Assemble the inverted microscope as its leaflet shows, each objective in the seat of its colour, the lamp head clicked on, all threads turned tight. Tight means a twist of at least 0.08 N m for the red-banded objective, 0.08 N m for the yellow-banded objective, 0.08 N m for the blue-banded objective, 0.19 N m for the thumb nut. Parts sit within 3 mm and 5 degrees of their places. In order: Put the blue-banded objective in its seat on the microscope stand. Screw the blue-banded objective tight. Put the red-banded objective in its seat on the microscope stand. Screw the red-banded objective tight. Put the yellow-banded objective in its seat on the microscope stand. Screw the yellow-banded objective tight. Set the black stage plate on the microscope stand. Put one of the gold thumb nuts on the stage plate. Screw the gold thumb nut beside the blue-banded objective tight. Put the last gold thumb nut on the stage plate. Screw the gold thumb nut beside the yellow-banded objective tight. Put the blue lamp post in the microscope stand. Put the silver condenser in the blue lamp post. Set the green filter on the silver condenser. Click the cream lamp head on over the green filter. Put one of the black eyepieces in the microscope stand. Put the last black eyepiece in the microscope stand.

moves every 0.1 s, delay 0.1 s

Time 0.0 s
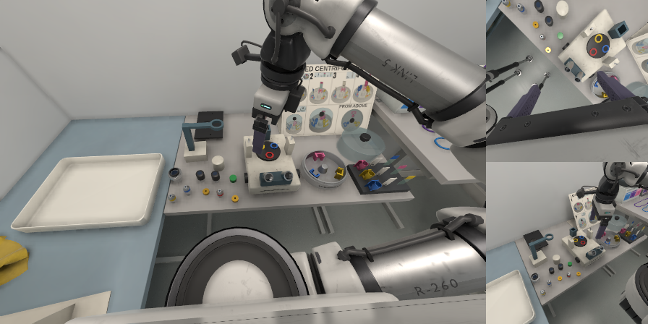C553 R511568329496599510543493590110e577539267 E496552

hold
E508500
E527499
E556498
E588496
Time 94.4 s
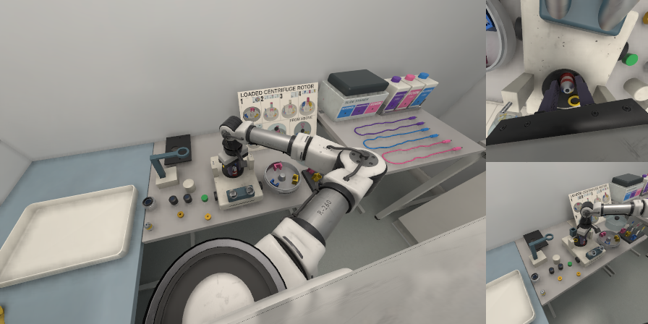C551 R487648363500600500428500430032e560577310 E483550

hold
R500500500500500500468
hold
hold
hold
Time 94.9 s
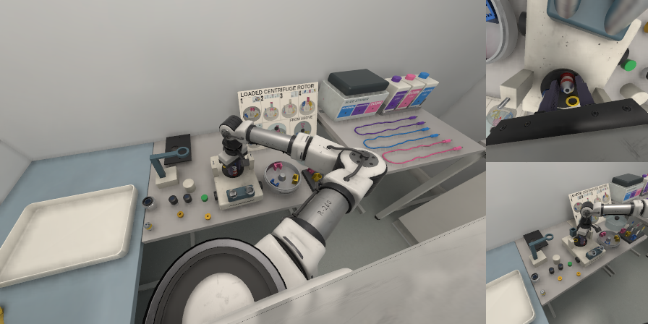C551 R487648363500600500429500429032e560577310 E483550

hold
hold
hold
R500500500500515500500
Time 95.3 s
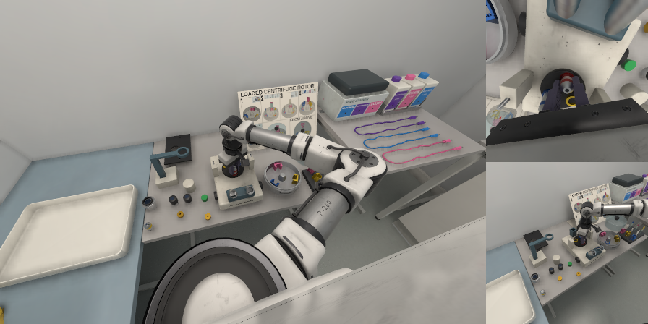C551 R487648363500600500429500429022e560577310 E483550

R501500500500537500500
R501500500500551500500
R501500500500555500500e501505499
R501500500500555500500
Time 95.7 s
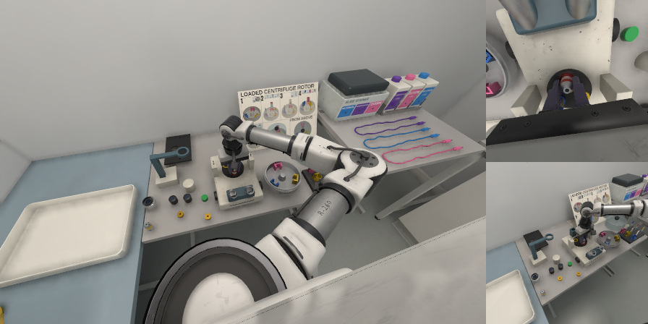C551 R487647363500600500401500488022e560577310 E483550

R501500500500555500500
R501500500500556500500e499507500
R501500500500556500500
R501500500500556500500
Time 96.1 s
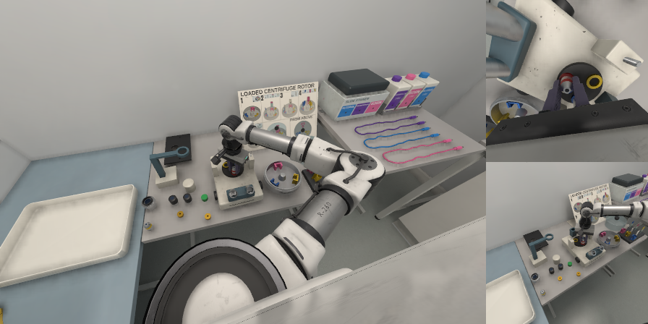C551 R487648363501600500418500557022e560580310 E483550

R501500500500556500500
R501500500500555500500
R501500500500555500500e500508499
R501500500500556501500
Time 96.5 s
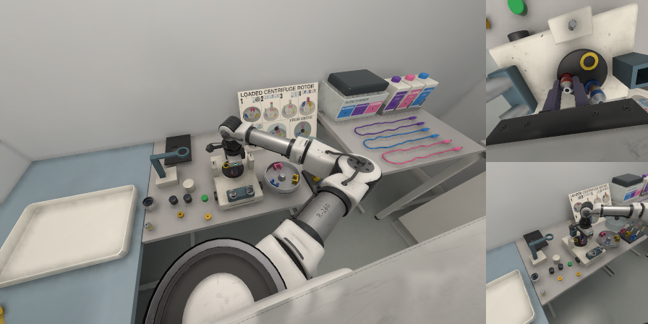C551 R487648363501600500486500599022e560581310 E483550

R501500500500556501500
R501500500500555500500
R501500500500555500500
R501500500500556500500e501509498
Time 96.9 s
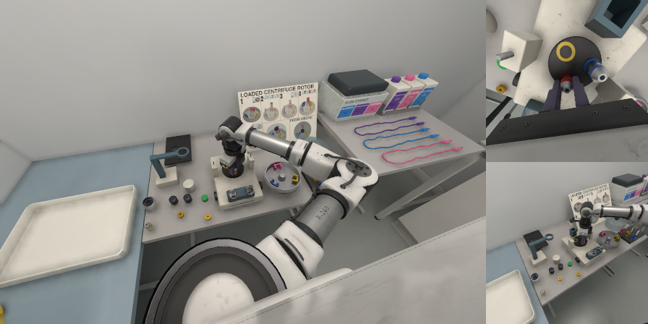C551 R487649363501600500563499577022e560584310 E483550

R501500500500556500500
R501500500500556500500
R501500500500555500500
R501500500500555500500e500511498
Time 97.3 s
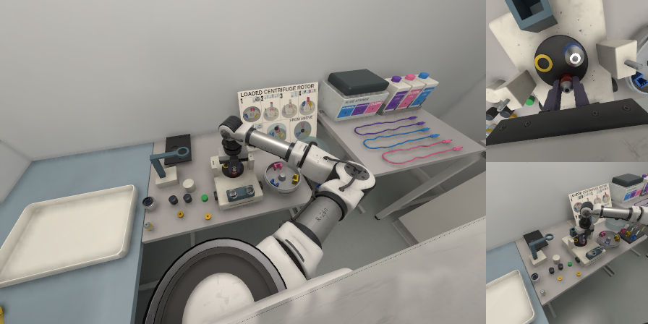C551 R487648363501600500600499505022e560587309 E483550

R501500500500556500500
R501500500500556500500
R501500500500555501500
R501500500500555500500e499511498
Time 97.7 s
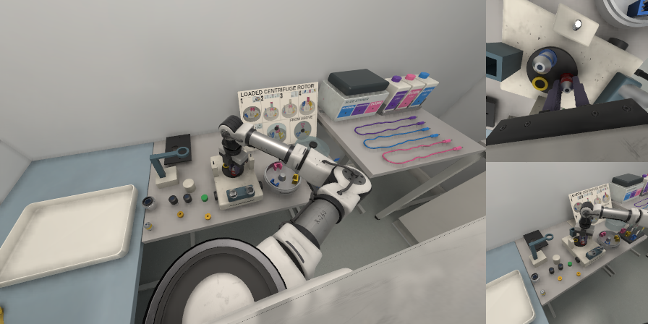C551 R487648363501600500571499430022e559591309 E483550

R501500500500556500500
R501500500501556500500
R501500501500555500500
R501500501500541500500e498512498
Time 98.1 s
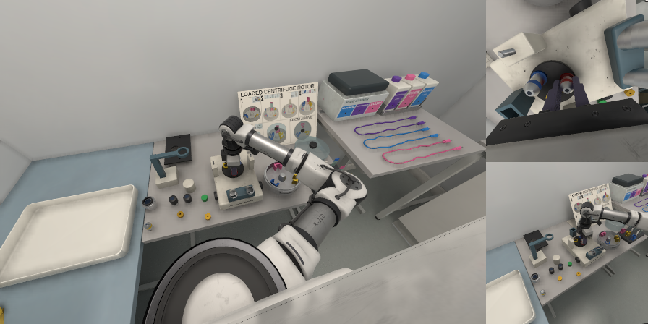C551 R487648363501600500486500401022e559597308 E483550

R501499501501519500500
hold
hold
R500500500500500500500
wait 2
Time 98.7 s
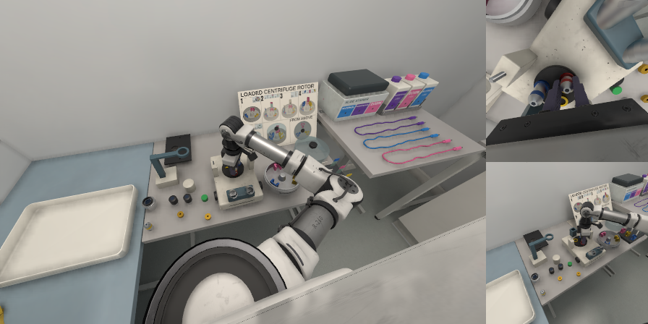C551 R487648363501600500470500405022e558599308 E483550

hold
R500500500500499500510
hold
R500500500500500500500
hold
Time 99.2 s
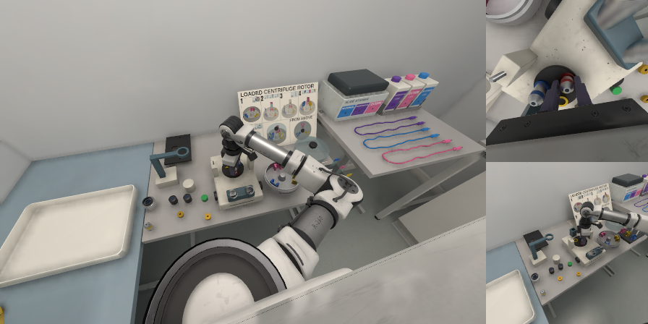C551 R487648363501600500470500405032e558599308 E483550

R500500500500498500500
R501500500500479500500
R501500501500458500500
R501500500500447500500
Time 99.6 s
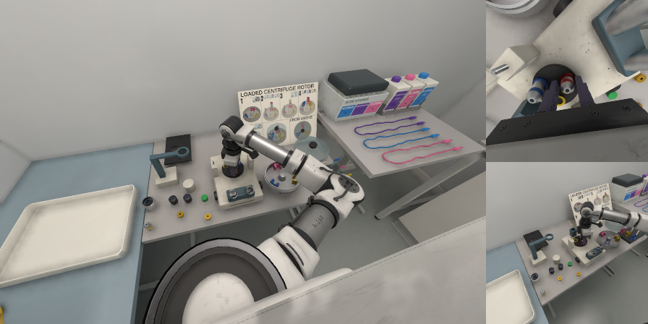C551 R487648363501600500501500400032e558596308 E483550

R500499500501445500500
R500499500501445500500
R500500500500444500500
R500501500500444499500
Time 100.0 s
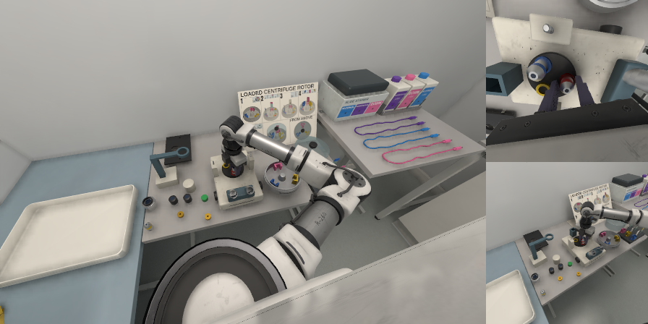C551 R487648363500600500566500425032e559592308 E483550

R500500500500445500500e501492501
R499500499500445500500
R500500500500445500500
R500500500500444500500
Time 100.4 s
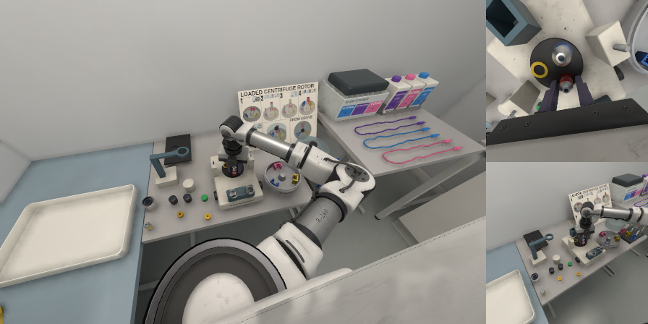C551 R487648363501600500600499509032e560587309 E483550

R500500500500444500500e500494501
R500500500500445500500
R500500500500445500500
R500500500500444500500
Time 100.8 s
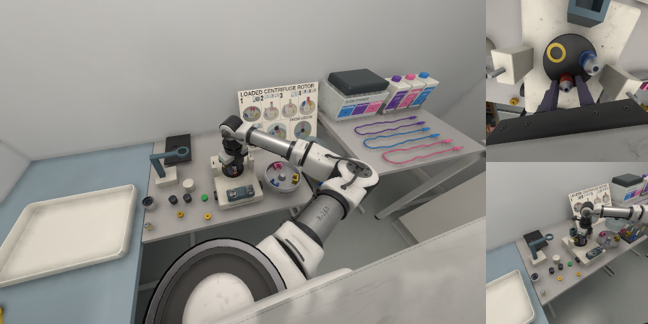C551 R487648363501600500569500573032e560585309 E483550

R500500500500444500500
R500500500500445500500
R500500500500445500500e499497501
R500500500500445500500
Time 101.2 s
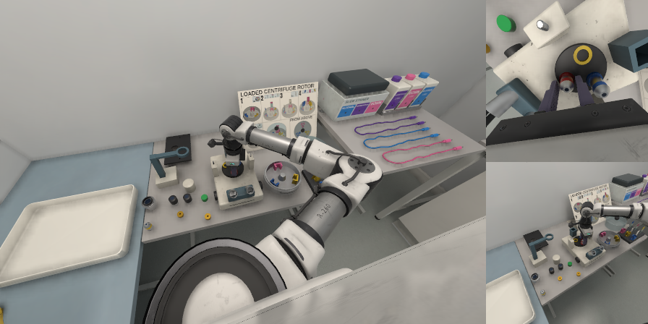C551 R487648363501600500493500600032e560581310 E483550

R500500500500445500500
R500500500500444500500
R499500500500444500500
R499500500500445500500
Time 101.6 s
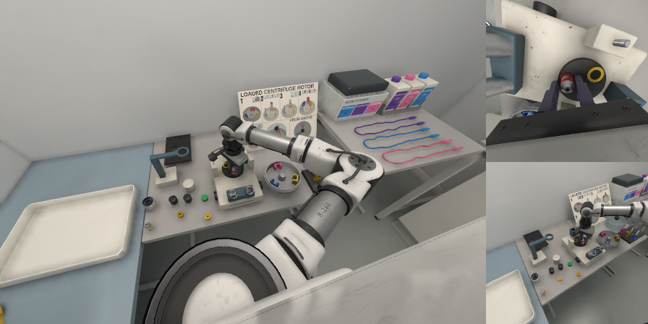C551 R487648363501600500422501562032e560579310 E483550

R500500500500445500500e500499500
R500500500500444500500
R500500500500444500500
R500499500500445500500
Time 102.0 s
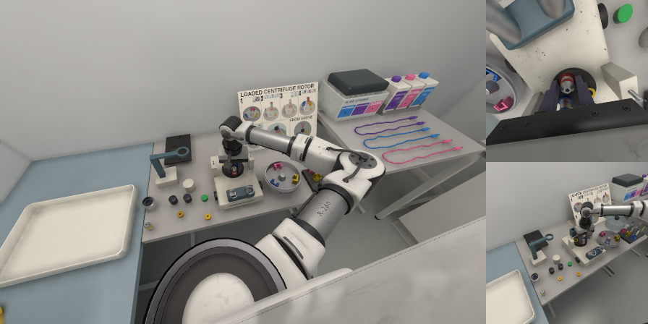C551 R487648363501600500403501474032e560577310 E483550

R500500500500447500500
R500500500500465500500
R500500500500487500500
hold
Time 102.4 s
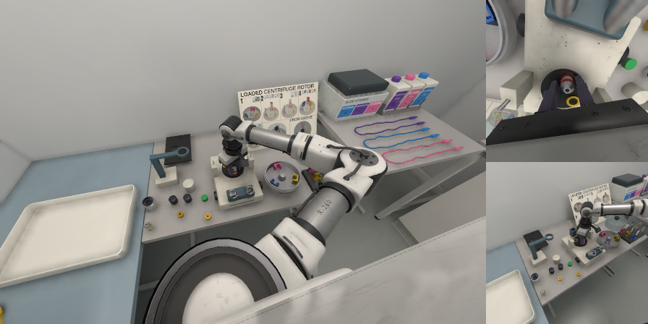C551 R487648363500600500429500430032e560576310 E483550

hold
R500500500500500500468
hold
hold
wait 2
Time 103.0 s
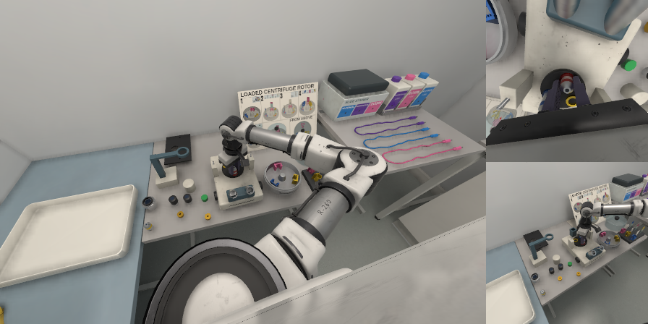C551 R487648363500600500429500430023e560576310 E483550

hold
R500500500500511500500
R500500500500532500500e501503499
R501500500500548500500
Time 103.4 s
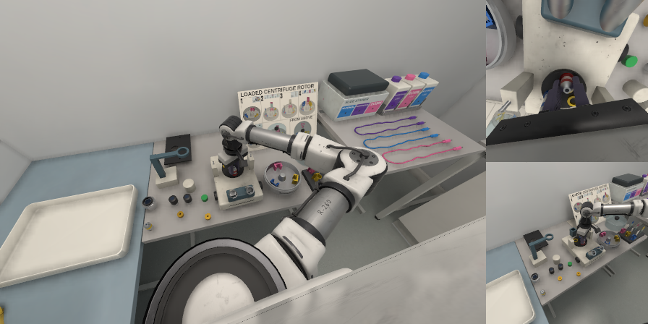C551 R487648363500600500415500447022e560576310 E483550

R501500500500554500500
R501500500500556500500
R501500500500556500500
R501500500500556500500e499509500
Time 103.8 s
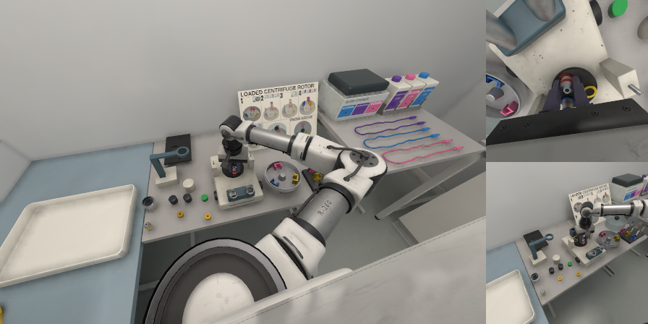C551 R487648363500600500401500515022e560577310 E483550

R501500500500556500500
R501500500500555500500
R501500500500555500500e501506499
R501500500500556500500
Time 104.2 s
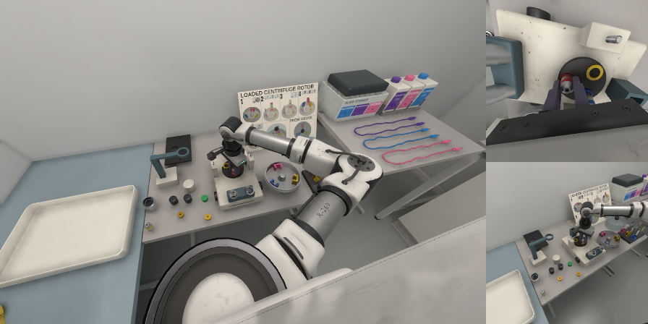C551 R487649363501600500444500583022e560580310 E483550

R501500500500556500500
R501500500500555500500e501507498
R501500500500555500500
R501500500500556500500
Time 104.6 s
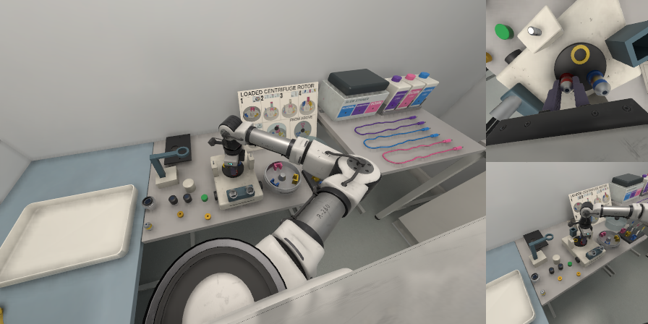C551 R487648363501600500523500597022e560582310 E483550

R501500500500556500500
R501500500500555500500e501509498
R501500500500555500500
R501500500500556500500
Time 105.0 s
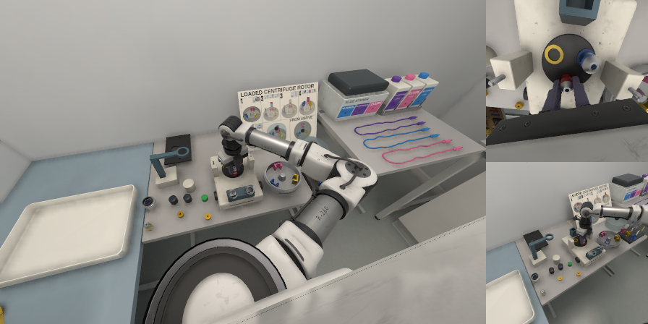C551 R487648363501600500592499540022e560586310 E483550

R501500500501556500500e501510497
R501500500501556500500
R501500500500556500500
R501500500500555500500
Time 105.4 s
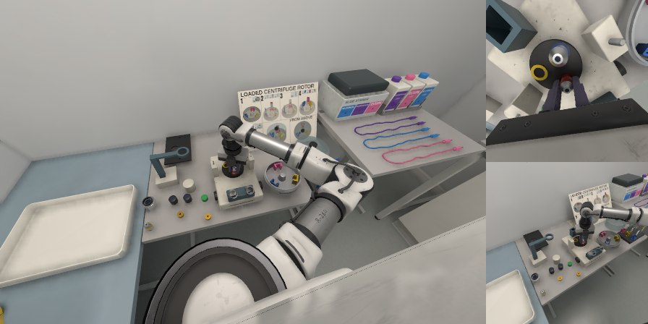C551 R487648363501600500591499458022e559590309 E483550

R501500500500555500500
R501500500500555500500e500512497
R501500500501556500500
R501500500501556500500
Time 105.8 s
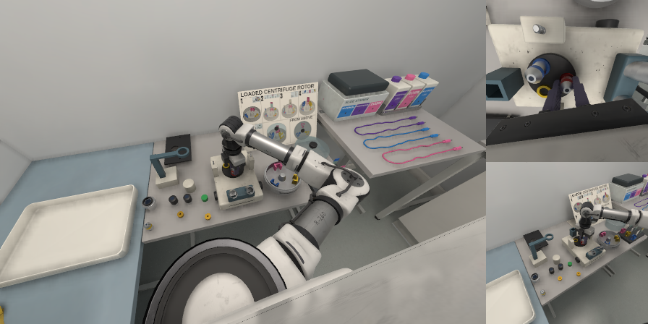C551 R487648363501600500541499409022e559593309 E483550

R501500501500555501500
R501500501500545500500e499513497
R501500501501524500500
hold
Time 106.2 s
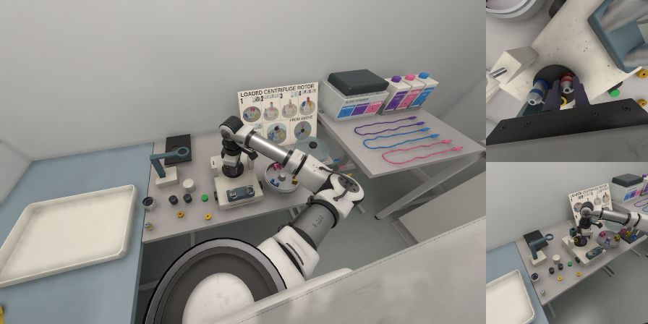C551 R487648363501600500472500404022e558598308 E483550

hold
R500500500500500500500
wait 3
R500500500500500500510
hold
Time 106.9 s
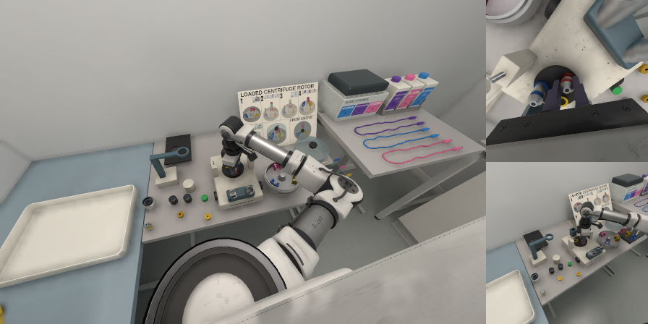C551 R487648363501600500470500405022e558599308 E483550

hold
hold
R500500500500499500500
R501500500500483500500
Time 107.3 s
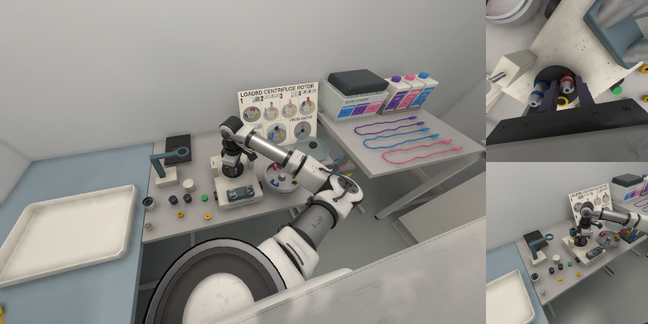C551 R487648363501600500470500405032e558599308 E483550

R501500501501461500500
R501500500500449500500
R500500500500446500500
R500500500500445500500
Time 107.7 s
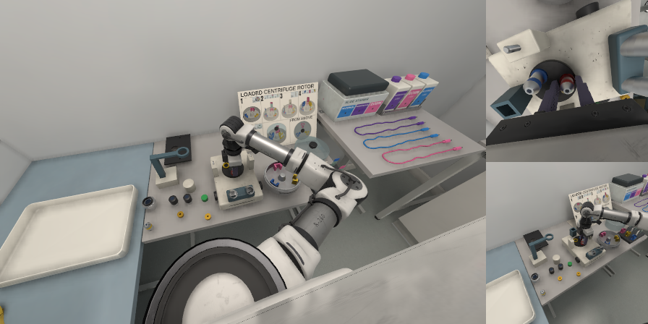C551 R487648363500600500536500407032e559594308 E483550

R500500500500445500500
R500499500500446500500
R500499500501446500500e500494501
R500500500500445500500
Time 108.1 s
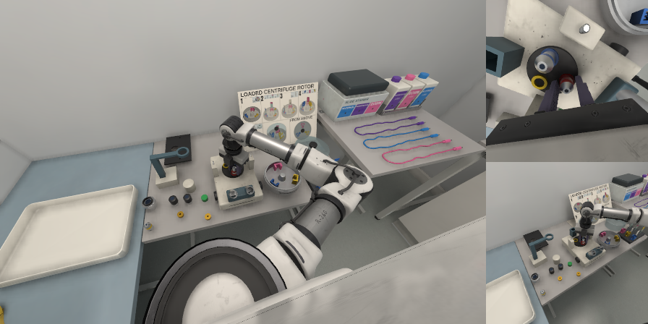C551 R487648363501600500593500462032e560590309 E483550

R500501500500445500500
R500500500500445500500
R499500500500445500500
R500500500500445500500
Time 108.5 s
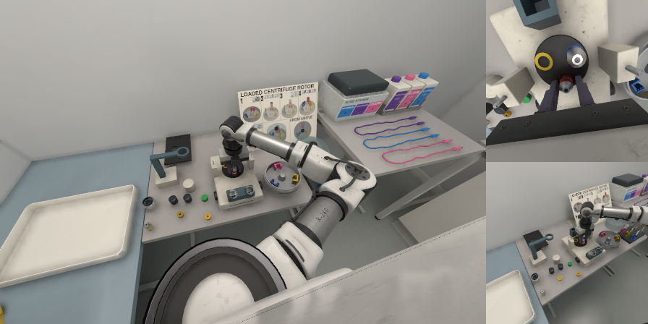C551 R487648363501600500591499542032e560586309 E483550

R500500500500446500500
R500500500501446500500
R500500500501445500500e499496501
R500500500500445500500
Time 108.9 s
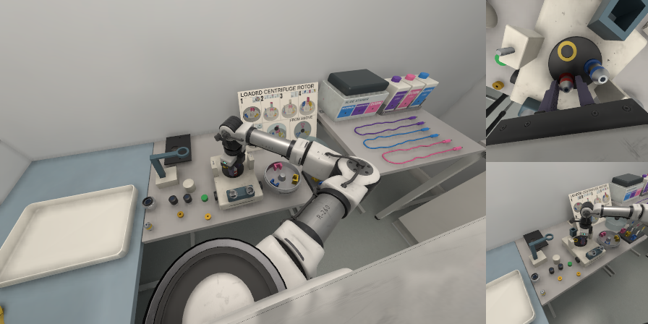C551 R487648363501600501541499591032e560583310 E483550

R500500500500445500500
R500500500500445500500
R500500499500446500500
R500500500500446500500e499498501
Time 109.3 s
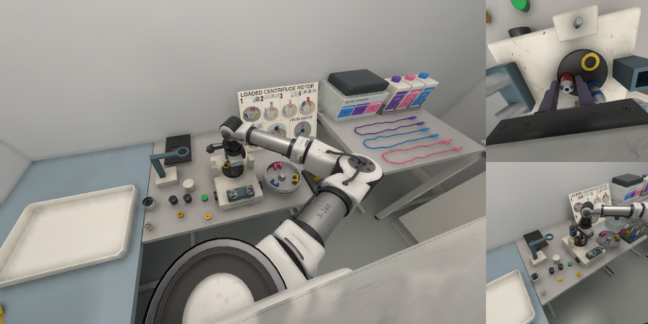C551 R487648363500600500452500588032e560580310 E483550

R500500500500446499500
R500500500500461500500
R500499500500483500500
hold
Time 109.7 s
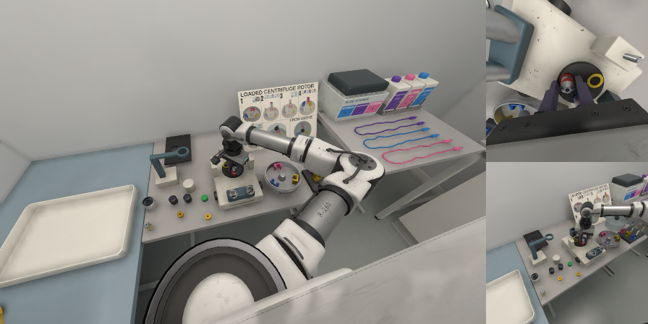C551 R487648363500600500413500550032e560579310 E483550

hold
R500500500500501500468
hold
R500500500500500500500
hold
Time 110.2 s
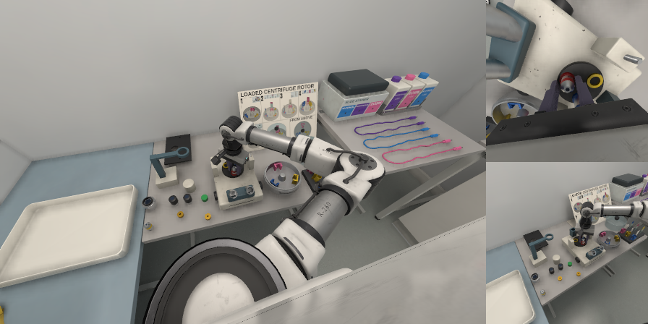C551 R487648363501600500413500550025e560579310 E483550

hold
R500500500500515500500
R500500500500536500500
R501500500500548500500
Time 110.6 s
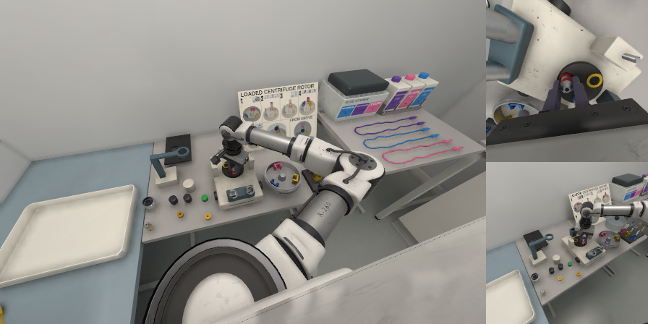C551 R487648363500600500418500557022e560579310 E483550

R501500500500550500500e499507500
R501500500500550500500
R500500500500551501500
R500500500500551500500
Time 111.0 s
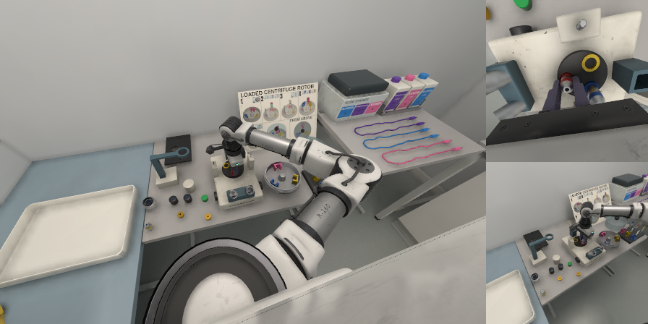C551 R487649363501600500477500597022e560582310 E483550

R500500500500550500500e499508500
R501500500500550501500
R501500500500551501500
R501500501500551500500
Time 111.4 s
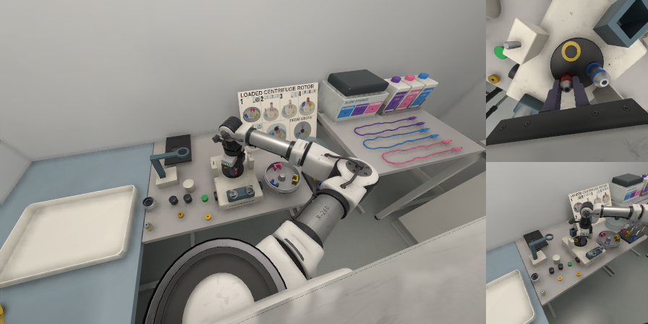C551 R487649363501600500549499587022e560584309 E483550

R501500501500551500500
R501500501500551500500e500509499
R501500501500551500500
R501500501500551500500
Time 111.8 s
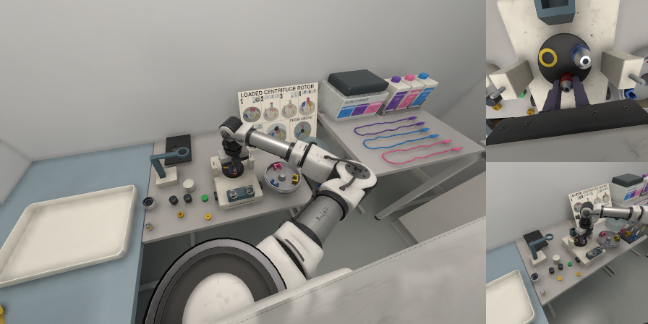C551 R487648363501600500598499520022e560587309 E483550

R501500501500551500500
R501500501500551500500e500510498
R501500501500551500500
R502500501500550500500
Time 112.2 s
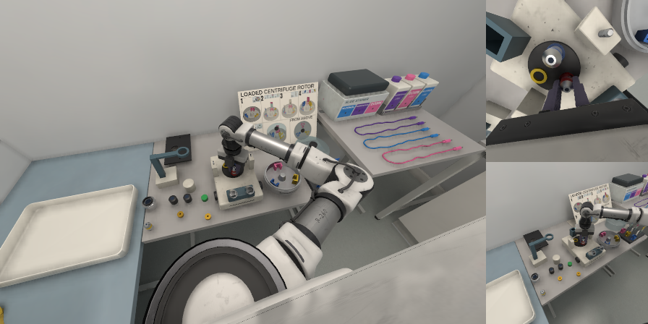C551 R487648363501600500589499455022e559590309 E483550

R502500501501550500500
R502500501501541500500
R502500501500528500500e500507498
R502500501500520500500
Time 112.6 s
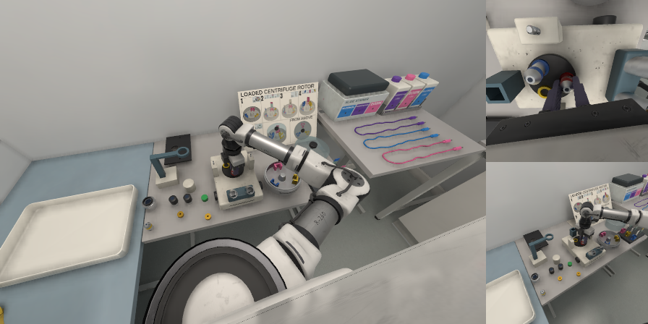C551 R487648363501600500540500408022e559593309 E483550

R502500501501517500500
R501500500501512500500
R501500500500506500500
hold
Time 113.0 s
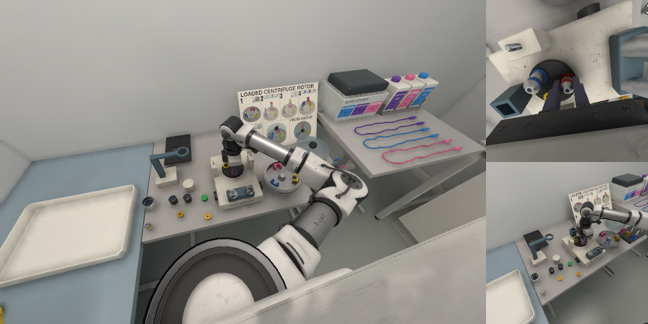C551 R487648363501600500516500401023e559595308 E483550

hold
R500500500500501500522
hold
hold
hold
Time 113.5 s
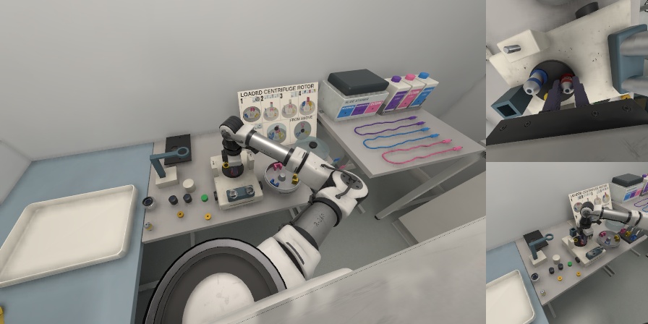C551 R487648363501600500516500401029e559595308 E483550

hold
hold
R500498500
R500492500
R499483500500499500500
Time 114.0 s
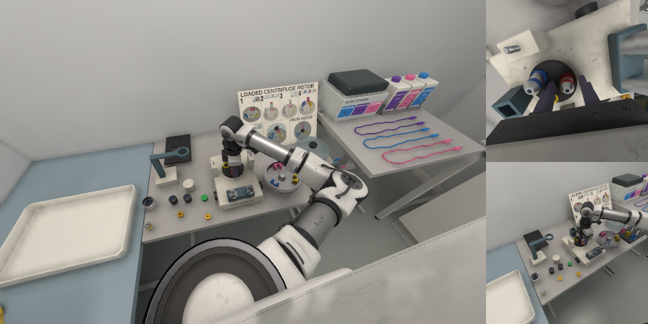C551 R487648363501600500515500401044e559595308 E483550

R498472498500497500500
R493466494500494500500
R480465486500489500500e495472511
R468469478500484500500e492469514
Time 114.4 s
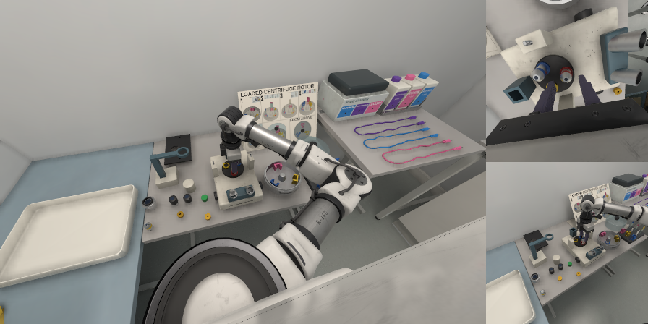C551 R486637362501600500519500402044e559589310 E483550

R461475473500481500500
R457482470499480500500
R455489469499478500500
R454493469500477500500
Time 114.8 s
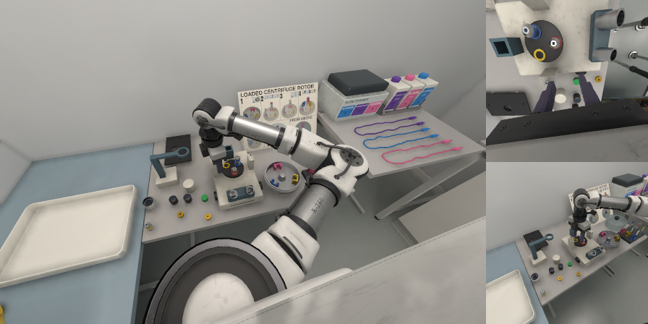C551 R470626351501600500545500410044e553579317 E483550

R454497468500477501500
R454502468500476501500
R454508469499475500500e462505524
R455512470499475500500e457508523
